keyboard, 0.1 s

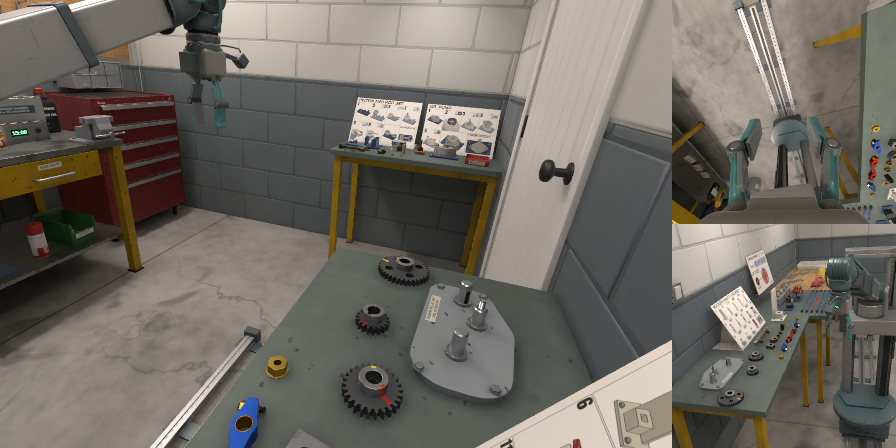R -261 108 763, -1 100 0, 84 1 -54, 58. Base. Camera 399, 3 39 92, 100 -7 0

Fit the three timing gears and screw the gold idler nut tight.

> d21 f8 s15 e2
